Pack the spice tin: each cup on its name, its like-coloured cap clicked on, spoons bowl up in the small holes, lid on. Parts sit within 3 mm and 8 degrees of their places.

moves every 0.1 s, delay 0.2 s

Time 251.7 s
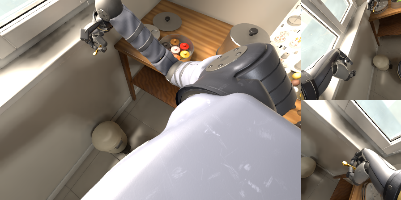C564 R446604359500600500412500547000t518536606i519554608m506545563r490543556l478542550e526607332 L381574243500600500517500402010t515471624i515436625m507456574r490460566l479461560e397540142 E455565

L500499500
hold
hold
Re505496505
Re516487516
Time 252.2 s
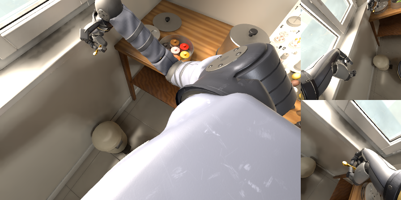C564 R446604359500600500412500547000t518536606i519554608m506545563r490543556l478542550e525607332 L381573243500600500517500402010t515471624i515436625m507456574r490460566l479461560e397540142 E455565

Re524479525
Re525475527
Re523473525
Re521471523
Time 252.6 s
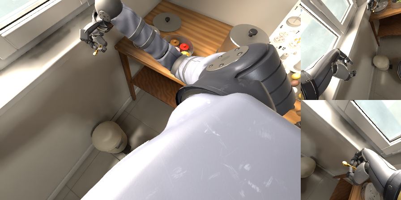C564 R446604359500600501412500547000t518536606i519554608m506545563r490543556l478542550e534600341 L381574243500600500517500402010t515471624i515436625m507456574r490460566l479461560e397540142 E455565

Re519470521
Re517469520
Re514468518
Re510476512
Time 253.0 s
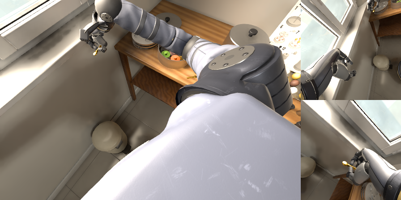C564 R446604359500600500412500547000t518536606i519554608m506545563r490543556l478542550e542587350 L381574243500600500517500402010t515471624i515436625m507456574r490460566l479461560e397540142 E455565

hold
hold
L505496508500501500500
L511493519500502500500
